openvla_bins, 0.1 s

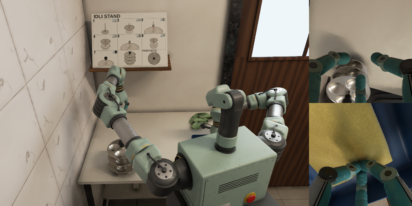R 359 244 1406, 11 86 50, 86 -34 39, 0, tips 0 -7 147, 7 1 148, -8 7 147. L -185 63 1351, 2 86 51, 63 -40 66, 39, tips 0 27 147, 24 -14 146, -24 -14 147. Base. Camera 959, -2 -86 -51

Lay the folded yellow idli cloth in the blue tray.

128 128 128 128 128 128 22 128 123 129 134 131 129 124 130 130 128 128 128 128 128 128 71 128 128 128 128 128 128 128 128 128 128 128 128
